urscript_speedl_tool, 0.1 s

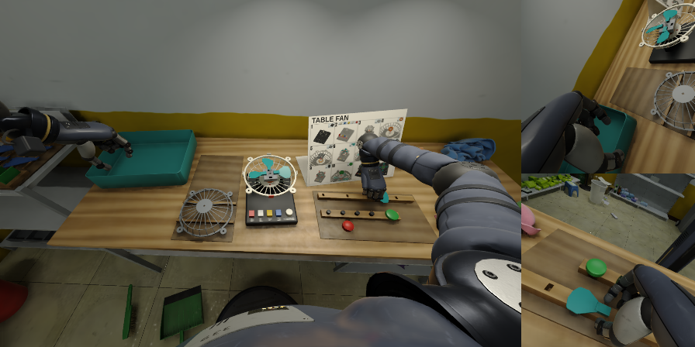R 466 606 386, 29 96 -5, -6 -4 -100, 14, tips 15 26 124, 15 68 125, 6 43 74, -10 40 66, -22 39 60. L -392 343 331, -7 100 5, -58 0 -82, 26, tips 15 -19 124, 15 -76 125, 6 -44 74, -10 -40 66, -21 -39 60. Camera 647, 0 77 64, 100 0 0

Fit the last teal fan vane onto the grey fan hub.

speedl(in_tool([0.000, 0.000, 0.000, 0.00, 0.00, 0.00]), a=5) # right
rq_move(219) # right
set_thumb([0.000, 0.015, 0.000]) # right
set_index([0.001, -0.020, 0.000]) # right
set_middle([0.000, 0.000, 0.000]) # right
set_ring([0.000, 0.000, 0.000]) # right
set_little([0.000, 0.000, 0.000]) # right
speedl(in_tool([0.000, 0.000, 0.000, 0.00, 0.00, 0.00]), a=5) # left
rq_move(185) # left
set_thumb([0.000, 0.000, 0.000]) # left
set_index([0.000, 0.000, 0.000]) # left
set_middle([0.000, 0.000, 0.000]) # left
set_ring([0.000, 0.000, 0.000]) # left
set_little([0.000, 0.000, 0.000]) # left
